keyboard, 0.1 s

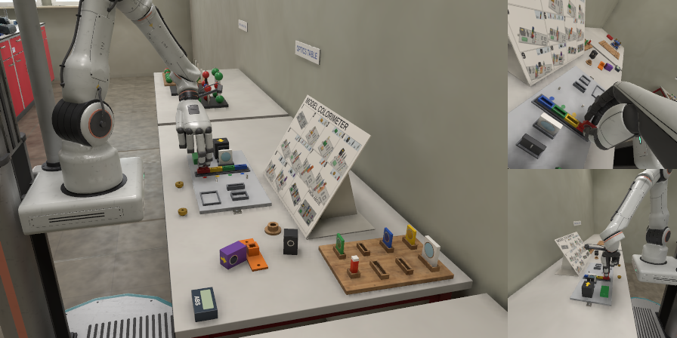R -171 525 1296, 1 100 -2, 28 -2 -96, 13, tips 21 49 177, 33 84 178, 9 84 178, -14 58 88, -31 56 80. Base. Camera 592, 0 40 92, 100 1 0

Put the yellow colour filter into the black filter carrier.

> r4 ring 0 1 2 little 1 -1 1
